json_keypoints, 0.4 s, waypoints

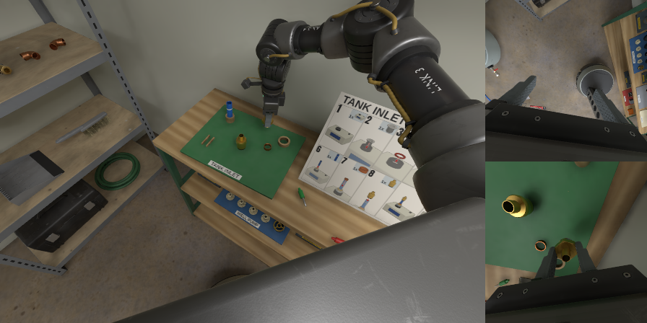R 642 -279 87, 0 0 -100, 93 -37 0, 36. L 356 535 379, 0 0 -100, 0 -100 0, 110. Base. Camera 120 -21 643, 55 -17 -82, -30 -95 0
{"right": {"points": [641.1, -279.0, 206.8, 615.6, -268.3, 86.7, 667.7, -288.8, 86.8]}, "left": {"points": [356.5, 535.1, 499.3, 356.2, 470.0, 379.4, 356.3, 600.0, 379.3]}, "base": [0.0, 0.0, 0.000]}

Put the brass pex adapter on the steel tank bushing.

{"right": {"points": [558.7, -291.5, 294.0, 536.9, -298.6, 174.0, 580.2, -282.9, 174.0]}, "left": {"points": [355.1, 534.5, 500.0, 355.1, 469.5, 380.0, 355.1, 599.5, 380.0]}}
